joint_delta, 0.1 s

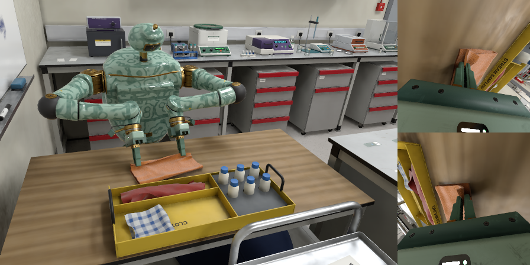R joints 107 35 -99 125 -162 102 142, 547 -114 827, 57 -1 -82, -81 -17 -56, 6. L joints 108 29 -100 128 -164 108 169, 515 82 824, 56 1 -83, 81 20 55, 3. Torso joints 167. Base. Camera 1543 -262 1462, -83 34 -44, 35 93 5

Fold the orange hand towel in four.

R502498497500495503501510 L499505500504495498502511 B500500500
